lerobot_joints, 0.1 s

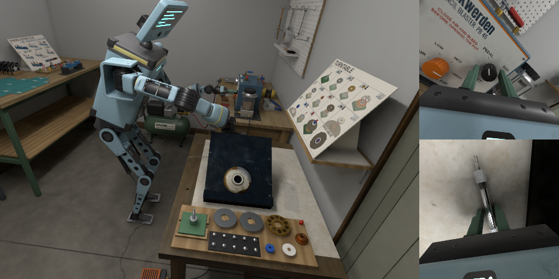R joints 110 24 -125 69 86 -55 45, 616 -239 17, 18 -14 -97, 10 -98 16, 26. L joints 36 27 0 92 36 -16 22, 664 399 193, 100 -6 0, -5 -86 50, 43. Torso joints 441. Base. Camera 472 -1318 756, 1 86 -51, 100 3 8
{"right_j1.pos": 109.9, "right_j2.pos": 23.5, "right_j3.pos": -124.5, "right_j4.pos": 68.6, "right_j5.pos": 86.0, "right_j6.pos": -54.6, "right_j7.pos": 44.7, "right_grip.pos": 23, "left_j1.pos": 36.5, "left_j2.pos": 27.3, "left_j3.pos": -0.4, "left_j4.pos": 92.0, "left_j5.pos": 35.9, "left_j6.pos": -15.6, "left_j7.pos": 22.1, "left_grip.pos": 39, "t1.pos": 441.4, "forward.pos": 0.0, "left.pos": 0.0, "turn_left.pos": 0.0}

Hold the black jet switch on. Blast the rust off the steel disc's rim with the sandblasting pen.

{"right_j1.pos": 109.8, "right_j2.pos": 23.4, "right_j3.pos": -124.6, "right_j4.pos": 68.4, "right_j5.pos": 85.9, "right_j6.pos": -54.5, "right_j7.pos": 44.8, "right_grip.pos": 6, "left_j1.pos": 36.5, "left_j2.pos": 27.3, "left_j3.pos": -0.3, "left_j4.pos": 92.0, "left_j5.pos": 35.9, "left_j6.pos": -15.6, "left_j7.pos": 22.2, "left_grip.pos": 20, "t1.pos": 441.3, "forward.pos": -0.1, "left.pos": -0.2, "turn_left.pos": 0.0}
